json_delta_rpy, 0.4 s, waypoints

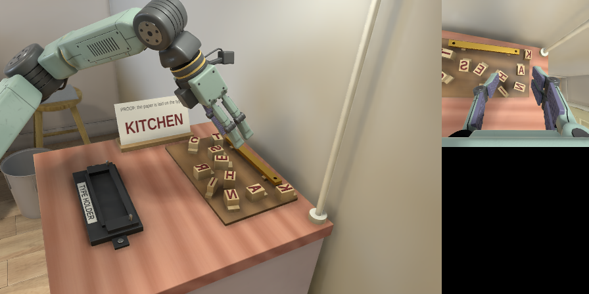R 746 -34 161, 51 -17 -84, 5 -97 22, 60. Base. Camera 421 -553 495, 43 74 -52, 88 -48 6

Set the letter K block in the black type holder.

{"arm": {"position": {"x": 41.2, "y": -31.5, "z": -23.7}, "rotation": {"roll": -4.0, "pitch": 22.1, "yaw": 36.9}, "grip": 0.33}, "base": {"forward": -0.2, "left": -0.1, "turn_left": 0.0}}
